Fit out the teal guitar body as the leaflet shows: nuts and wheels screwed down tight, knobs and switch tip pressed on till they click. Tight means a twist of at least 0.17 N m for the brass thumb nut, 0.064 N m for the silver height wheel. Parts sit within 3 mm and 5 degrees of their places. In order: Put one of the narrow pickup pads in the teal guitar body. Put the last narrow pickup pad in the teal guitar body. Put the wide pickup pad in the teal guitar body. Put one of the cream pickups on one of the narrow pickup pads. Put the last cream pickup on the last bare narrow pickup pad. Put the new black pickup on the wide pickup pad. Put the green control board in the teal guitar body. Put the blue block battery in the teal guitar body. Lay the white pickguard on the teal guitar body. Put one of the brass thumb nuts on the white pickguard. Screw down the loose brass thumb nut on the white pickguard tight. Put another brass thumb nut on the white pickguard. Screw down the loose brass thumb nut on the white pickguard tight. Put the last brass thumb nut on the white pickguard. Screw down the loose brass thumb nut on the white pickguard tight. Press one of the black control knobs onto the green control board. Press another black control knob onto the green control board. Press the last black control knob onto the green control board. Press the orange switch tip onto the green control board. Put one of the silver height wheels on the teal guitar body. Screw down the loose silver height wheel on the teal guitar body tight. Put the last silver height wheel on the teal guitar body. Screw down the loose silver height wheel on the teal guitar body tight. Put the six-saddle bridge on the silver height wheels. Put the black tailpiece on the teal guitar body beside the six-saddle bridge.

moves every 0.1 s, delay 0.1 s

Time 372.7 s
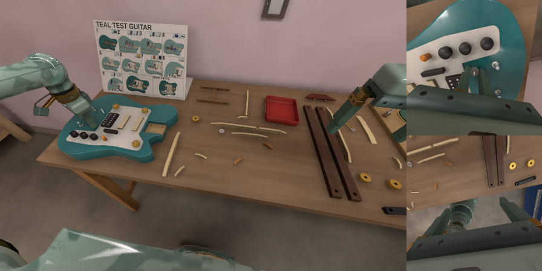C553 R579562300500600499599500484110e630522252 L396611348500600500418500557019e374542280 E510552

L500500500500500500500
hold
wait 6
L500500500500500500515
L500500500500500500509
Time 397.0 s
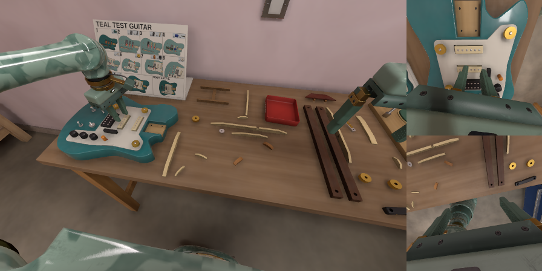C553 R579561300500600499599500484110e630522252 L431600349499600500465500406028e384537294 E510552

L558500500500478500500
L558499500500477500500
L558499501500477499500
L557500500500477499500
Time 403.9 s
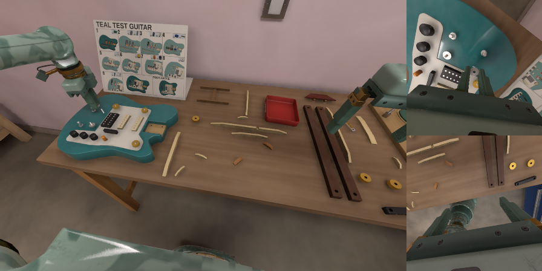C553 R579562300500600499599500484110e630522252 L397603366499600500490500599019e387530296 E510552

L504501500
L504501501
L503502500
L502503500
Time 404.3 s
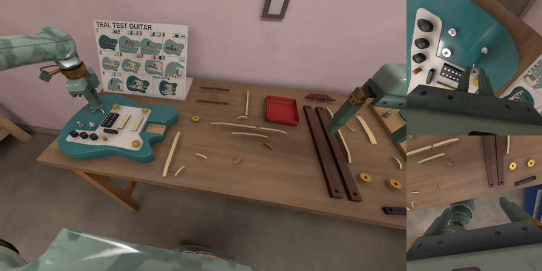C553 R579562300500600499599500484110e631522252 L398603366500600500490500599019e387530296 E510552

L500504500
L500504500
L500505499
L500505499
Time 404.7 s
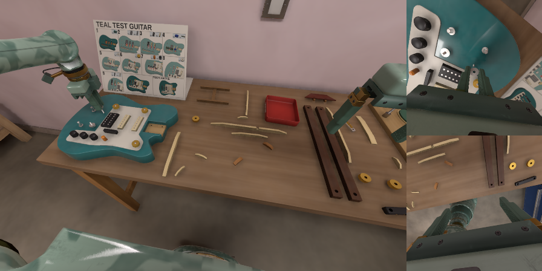C553 R579562300500600499599500484110e630522252 L399605367500600500490500599019e388531297 E510552

L500504499
L500504500
L500505500
L500505500
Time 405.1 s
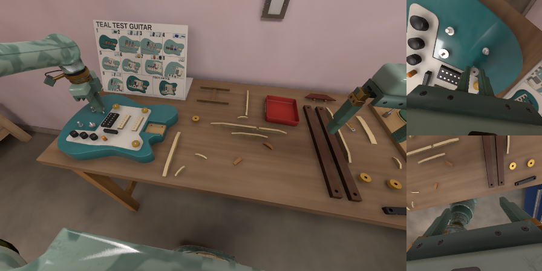C553 R579562300500600499599500484110e630522252 L399608366500600500490500599019e388532297 E510552

L500504499
L500504499
L500505500
L500505500
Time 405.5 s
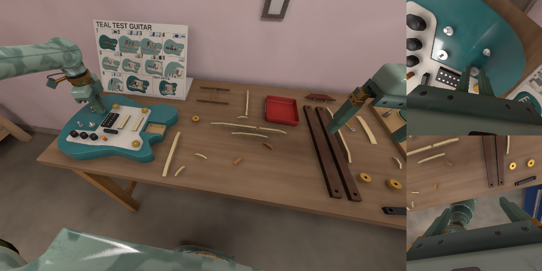C553 R579562300500600499599500484110e630522252 L399610366500600500490500599019e388533297 E510552

L500503500
L500501500
hold
hold
L500501500500524500500
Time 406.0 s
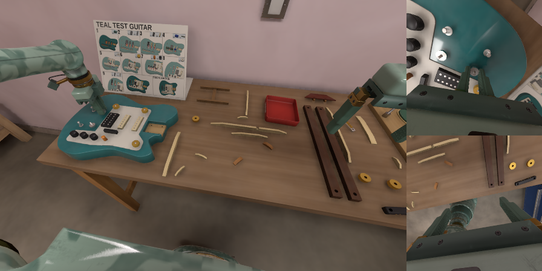C552 R579562300500600499599500484110e630522252 L399611366500600500490500599019e388534298 E510552

L500501500500548500500
L500501500500558500500
L500501500500559500500e499504499
L500501500500559500500
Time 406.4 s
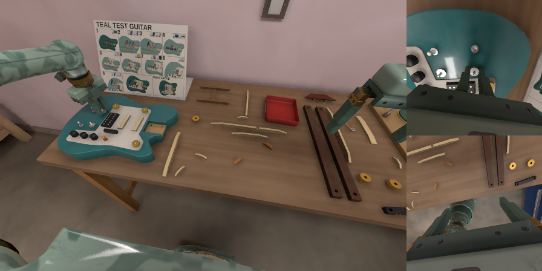C552 R579562300500600499599500484110e630522252 L399611366500600500553500585019e388536297 E510552

L500501500500560500500
L500501500500560500500
L500501500500559500500
L500501501500559500500e500504499
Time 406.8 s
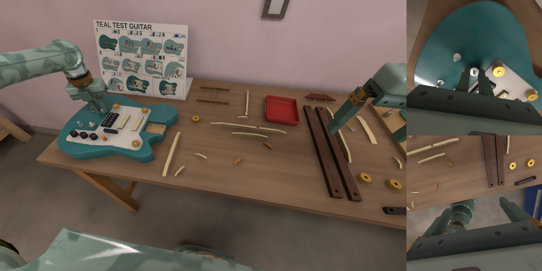C552 R579561300500600499599500484110e630522252 L399611366500600500599500513019e387538297 E510552

L500501501500559500500
L500501501501560500500
L500501501501560499500
L500501500500559500500
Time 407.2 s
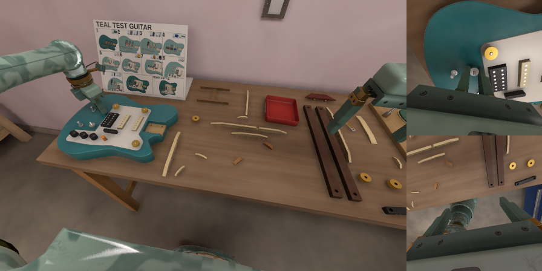C552 R579561300500600499599500484110e630522252 L398611366500600500574500433019e387540296 E510552

L500501500500560500500e500503500
L501501500500560500500
L501501500501560500500
L501501500501560500500
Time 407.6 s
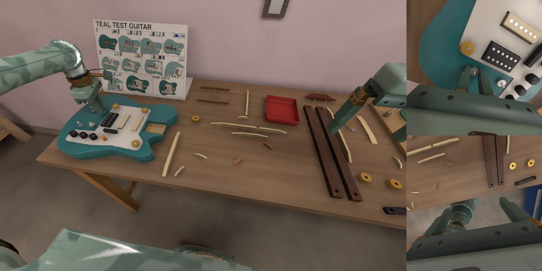C553 R579561300500600499599500484110e630522252 L398611366500600500496500400019e387542296 E510552

L500501500500559500500
L500501500500559500500e501503501
L500501500500559500500
L500501500500559500500
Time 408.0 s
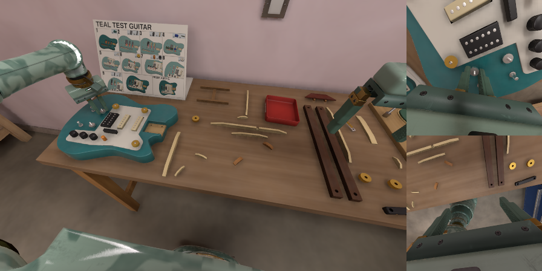C553 R579561300500600499599500484110e630522252 L398611366500600500420500439019e386544296 E510552

L500501500500559500500
L500501500500560500500
L500501500500556499500e500502500
L500501500500534499500
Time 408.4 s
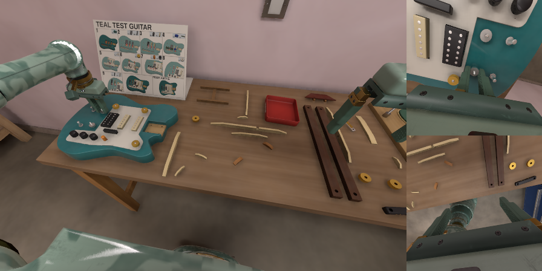C552 R579562300500600499599500484110e630522252 L399611366500600500402500521019e387546295 E510552

L500501500500513500500
hold
hold
L500501500500500500515
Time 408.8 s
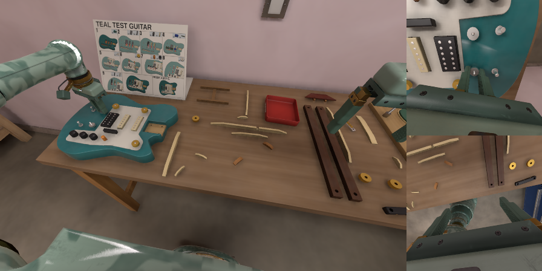C552 R579561300500600499599500484110e630522252 L399611366500600500409500541019e387546295 E510552

L500501500500500500509
hold
hold
L500499499501496500500
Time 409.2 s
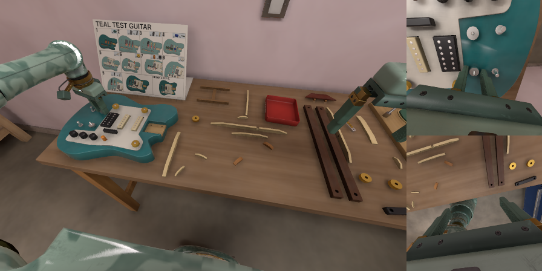C553 R579561300500600499599500484110e630522251 L399611366500600500409501541028e387546295 E510552

L500499500500476500500
L500500500500455500500
L500500500500445500500
L500500499500443500500
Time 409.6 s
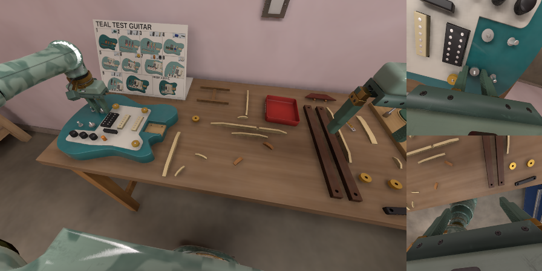C553 R579561300500600499599500484110e630522251 L399611366500600500400500498028e387546295 E510552

L500499499500443500500
L500499499500443500500e500493501
L500500499500443500500
L500500500500443500500
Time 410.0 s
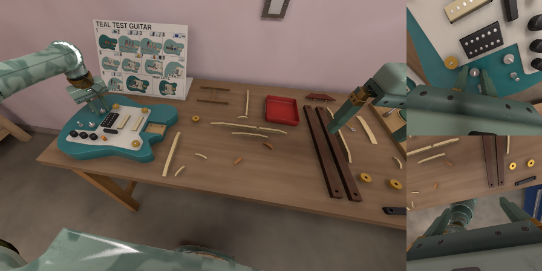C553 R579561300500600499599500484110e630522251 L399611366500600500428500431028e387544295 E510552

L500500500500444500500
L500499500500444500500
L500499499500444500500e500493501
L500499499500443499500
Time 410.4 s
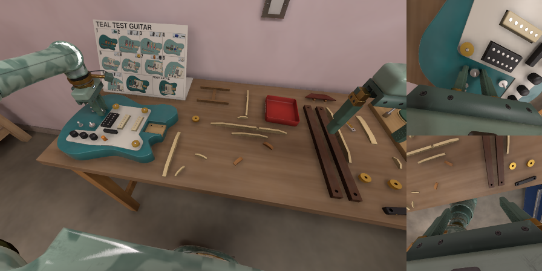C553 R579562300500600499599500484110e630522251 L399612366500600500503500400028e387543296 E510552

L500499499500443499500
L500500499499443500500
L499500500499443500500
L500499500500443500500e502492503
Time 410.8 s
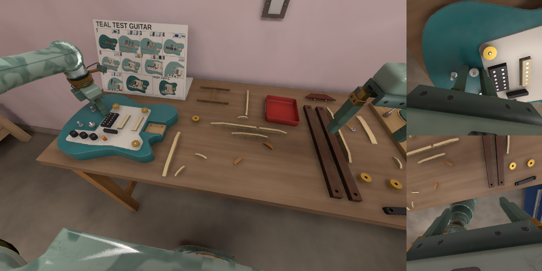C553 R579561300500600499599500484110e631522252 L399611366500600500583500445028e387541296 E510552

L500499499500443500500
L500499499500443500500
L500500500500443500500
L501500500500444500500
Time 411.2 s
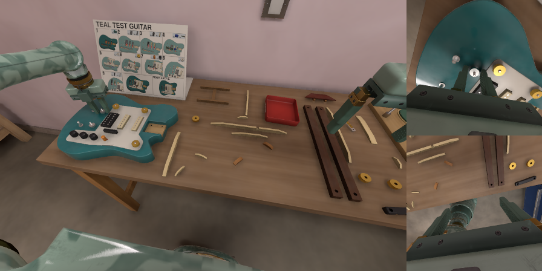C553 R579562300500600499599500484110e630522252 L399611366500600500596500527028e387538297 E510552

L500499499500444499500
L500499499500444499500e501492501
L499500499500443500500
L500499500500443500500
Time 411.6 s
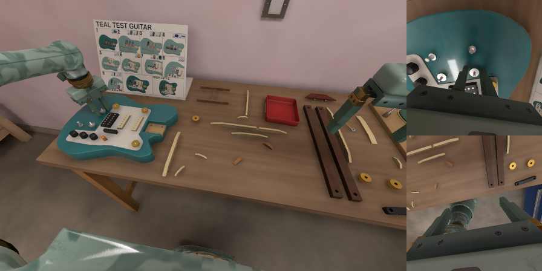C553 R579561300500600499599500484110e631522252 L399611366501600500545500589028e388536297 E510552

L500499500500443500500
L500499500500447500500
L500499500500466500500
L500500499500488500500
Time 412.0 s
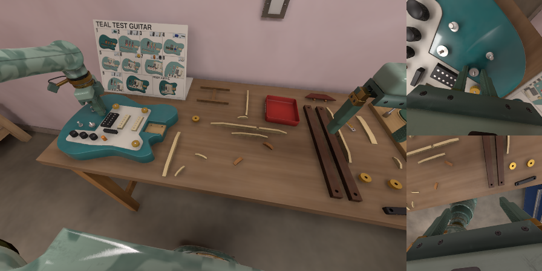C553 R579561300500600499599500484110e630522251 L399611366500600500469500595028e388534298 E510552

hold
hold
L500499500500501500472
hold
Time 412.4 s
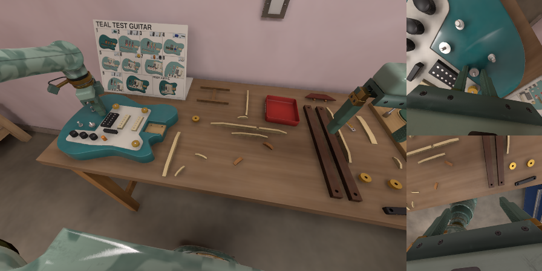C553 R579561300500600499599500484110e630522251 L399611366500600500464500593028e388534298 E510552

L500499500500500500500
hold
L500499500500504500500
L500500500500524500500e501500501
L500500500500545500500
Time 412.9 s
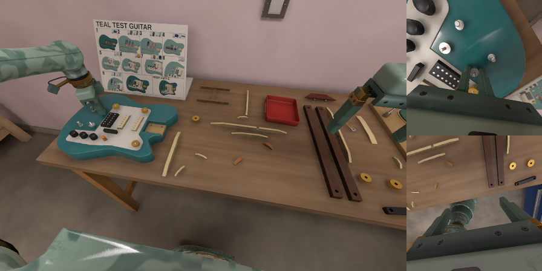C553 R579561300500600499599500484110e630522252 L399611366500600500466500594019e388534298 E510552

L500500500500555500500
L500499500500557500500
L500499500500558500500
L500499500501558500500e498504499
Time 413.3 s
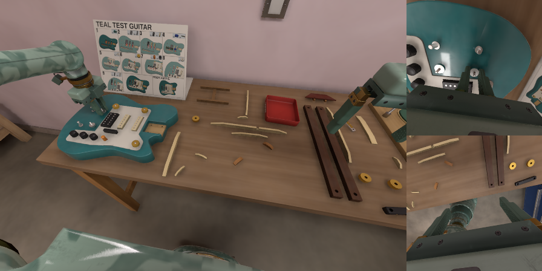C553 R579562300500600499599500484110e631522252 L399611366500600500539500592019e388536297 E510552

L500499500501557500500
L500499500500557500500
L500499500500557500500
L500499500500558500500
